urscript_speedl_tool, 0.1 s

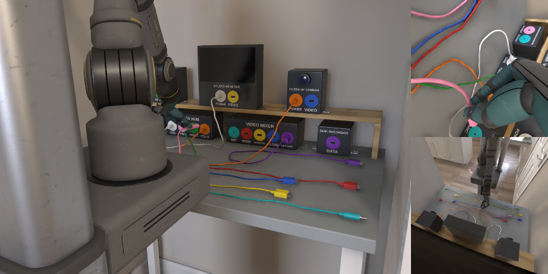R -61 248 987, 65 73 21, -56 28 78, 0, tips 13 32 105, 14 47 105, 6 37 55. Base. Camera 363, -1 28 96, 100 3 0

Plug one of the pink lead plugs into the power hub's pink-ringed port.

speedl(in_tool([-0.026, 0.206, -0.046, -0.32, -0.05, -0.31]), a=5)
rq_move(255)
set_thumb([0.000, 0.000, 0.000])
set_index([0.000, 0.000, 0.000])
set_middle([0.000, 0.000, 0.000])
set_base([0.000, 0.000, 0.00])
